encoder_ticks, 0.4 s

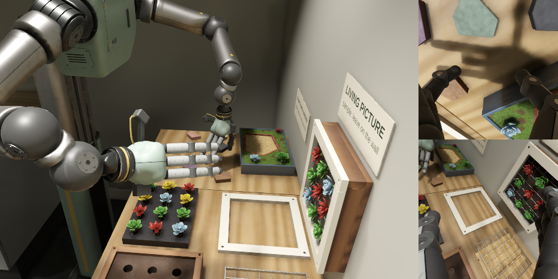R joints -30 65 46 94 -71 40 97, 464 -472 355, 56 74 -37, 81 -41 42, 126, tips 0 -75 145, 23 74 147, 0 74 147, -23 74 147. L joints 74 19 -105 90 -69 -14 38, 472 59 60, 0 -1 -100, 54 84 -1, 72, tips 0 46 145, 23 -101 131, 0 -44 147, -23 -101 131. Torso joints 925. Base. Camera 600 -1016 721, -14 86 -49, 98 17 1
1708,2782,2571,3112,1241,2501,3151,126,0,-75,145,23,74,147,0,74,147,-23,74,147,2893,2259,856,3067,1259,1884,2475,72,0,46,145,23,-101,131,0,-44,147,-23,-101,131,925,0,0,2048

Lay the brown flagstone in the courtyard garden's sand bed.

1708,2782,2571,3112,1241,2501,3151,126,0,-75,145,23,74,147,0,74,147,-23,74,147,2917,2218,832,3063,1281,1888,2293,65,0,43,145,23,-103,129,0,-39,147,-23,-103,129,925,0,0,2048
